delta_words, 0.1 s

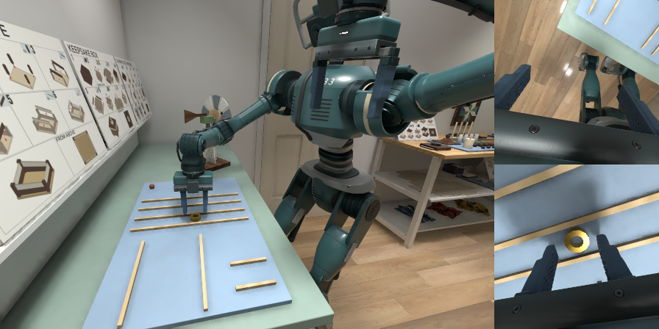R -150 380 620, 0 100 0, 99 0 14, 50. L 162 33 396, -1 100 1, -48 -1 88, 110. Base. Camera 1209, 1 34 94, 100 -4 0

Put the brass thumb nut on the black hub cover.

R down 14 near 1 cw 1 L left 25 down 11 away 28 cw 2 tipleft 4 close 40
